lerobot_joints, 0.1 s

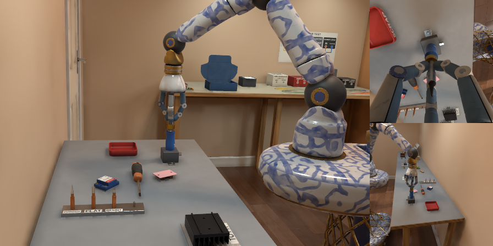R joints 36 31 12 96 -8 55 -167, 490 -218 157, -1 0 -100, -83 56 1, 8, tips 0 -12 147, 11 6 146, -10 6 147. Torso joints 536. Base. Camera 485 1044 458, -3 -97 -25, -100 2 5
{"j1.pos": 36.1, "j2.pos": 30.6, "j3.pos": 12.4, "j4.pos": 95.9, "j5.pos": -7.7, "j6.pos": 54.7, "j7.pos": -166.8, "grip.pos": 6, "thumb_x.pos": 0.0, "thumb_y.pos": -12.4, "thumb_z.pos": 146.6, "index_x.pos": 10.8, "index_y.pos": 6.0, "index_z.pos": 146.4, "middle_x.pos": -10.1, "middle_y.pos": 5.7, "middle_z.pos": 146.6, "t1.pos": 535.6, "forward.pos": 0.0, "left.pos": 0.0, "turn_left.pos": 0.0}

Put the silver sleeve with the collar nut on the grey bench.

{"j1.pos": 36.5, "j2.pos": 28.8, "j3.pos": 12.8, "j4.pos": 94.5, "j5.pos": -7.3, "j6.pos": 57.8, "j7.pos": -167.3, "grip.pos": 0, "thumb_x.pos": 0.0, "thumb_y.pos": -5.7, "thumb_z.pos": 143.6, "index_x.pos": 2.6, "index_y.pos": 1.4, "index_z.pos": 141.8, "middle_x.pos": -1.1, "middle_y.pos": 0.6, "middle_z.pos": 141.7, "t1.pos": 535.6, "forward.pos": -0.1, "left.pos": -0.1, "turn_left.pos": 0.0}
